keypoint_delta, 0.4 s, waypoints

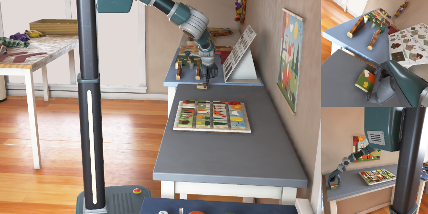R 236 565 2138, -1 100 0, 27 0 96, 38, tips 15 11 124, 15 84 125, 7 43 75, -10 40 66, -21 39 59. Base. Camera 589, 0 31 95, 100 0 0

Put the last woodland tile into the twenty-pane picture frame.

R500508500502501506499501494t500506500i500493500m500500499r500501500l500500500 B500499500
